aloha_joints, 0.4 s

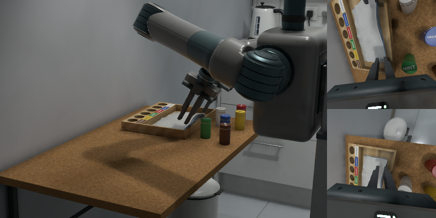R joints 73 83 -81 139 60 -71 -32, 485 -400 820, 46 2 -89, -89 -3 -46, 18. L joints 106 -18 -109 102 77 -77 35, 477 -210 818, 45 2 -89, -89 -3 -45, 18. Torso joints 582. Base. Camera -316 1546 1365, 43 -86 -26, -89 -45 1
[1.849, -0.313, -1.911, 1.778, 1.340, -1.352, 0.609, 0.14, 1.274, 1.456, -1.412, 2.431, 1.043, -1.240, -0.550, 0.14, 0.582, 0.000, 0.000, 0.000]

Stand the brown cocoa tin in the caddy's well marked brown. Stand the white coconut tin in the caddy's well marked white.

[1.890, -0.300, -1.848, 1.805, 1.395, -1.383, 0.601, 0.14, 1.331, 1.475, -1.358, 2.459, 1.158, -1.313, -0.576, 0.14, 0.582, 0.000, 0.000, 0.000]
